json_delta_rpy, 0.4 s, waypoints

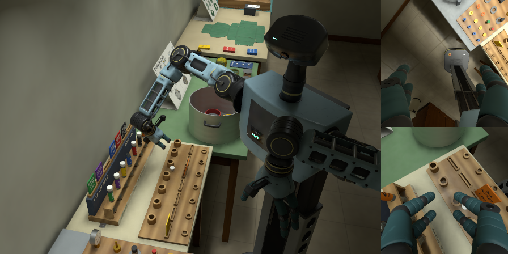R 177 -547 158, -54 -17 -83, -21 97 -7, 30, tips 19 -23 131, 19 23 131, -19 23 131, -19 -23 131. L 350 216 526, 0 0 -100, 0 -100 0, 112, tips 19 66 131, 19 -66 131, -19 -66 131, -19 66 131. Base. Camera 853 563 1189, -49 -64 -59, -81 59 2

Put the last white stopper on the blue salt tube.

{"right": {"position": {"x": -20.3, "y": 43.7, "z": -40.4}, "rotation": {"roll": 1.3, "pitch": 8.6, "yaw": 23.7}, "thumb": {"thumb_x": 0.0, "thumb_y": 0.3, "thumb_z": -0.1}, "index": {"index_x": 0.0, "index_y": 0.1, "index_z": -0.1}, "middle": {"middle_x": 0.0, "middle_y": -0.1, "middle_z": 0.1}, "ring": {"ring_x": 0.0, "ring_y": 0.1, "ring_z": 0.1}}, "left": {"position": {"x": -0.1, "y": 0.2, "z": 0.0}, "rotation": {"roll": -0.1, "pitch": -0.1, "yaw": 0.0}}, "base": {"forward": -0.1, "left": -0.1, "turn_left": 0.0}}
